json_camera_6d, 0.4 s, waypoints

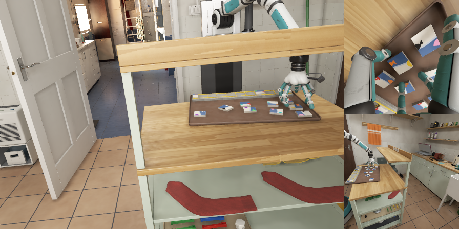R 570 -61 1216, 9 92 38, -99 2 16, 86, tips 0 -51 147, 112 -36 129, 30 41 146, -30 41 146, -113 -37 129. Base. Camera 496, -9 -92 -38
{"arm": {"position": [0.570, -0.061, 1.216], "rotation": [-0.140, 0.391, -0.910, -0.987, 0.024, 0.162], "gripper": 0.086, "thumb": [0.000, -0.051, 0.147], "index": [0.112, -0.036, 0.129], "middle": [0.030, 0.041, 0.146], "ring": [-0.030, 0.041, 0.146], "little": [-0.113, -0.037, 0.129]}, "base": [0.000, 0.000, 0.000]}

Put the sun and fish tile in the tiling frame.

{"arm": {"position": [0.571, -0.051, 1.222], "rotation": [-0.156, 0.392, -0.907, -0.984, 0.017, 0.176], "gripper": 0.071, "thumb": [0.000, -0.042, 0.147], "index": [0.112, -0.036, 0.129], "middle": [0.025, 0.034, 0.146], "ring": [-0.025, 0.035, 0.146], "little": [-0.112, -0.036, 0.130]}, "base": [0.000, 0.000, 0.000]}
